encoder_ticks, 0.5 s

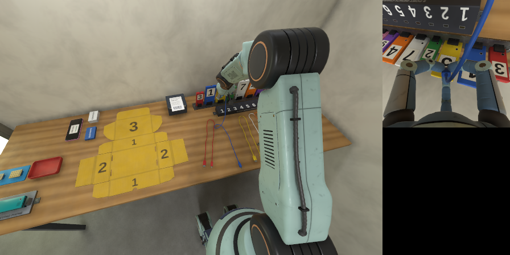R joints 9 36 92 -44 17 -28, 640 -160 927, 47 -30 -83, 52 85 -2, 9, tips 0 -12 131, 10 6 131, -12 7 132. Torso joints 270. Base. Camera 44 193 1509, 56 -14 -82, -24 -97 0
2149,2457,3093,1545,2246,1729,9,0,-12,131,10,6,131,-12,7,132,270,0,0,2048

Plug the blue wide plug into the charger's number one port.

2176,2670,2670,2006,2791,1262,0,0,-5,127,1,0,125,0,-1,122,270,0,0,2048
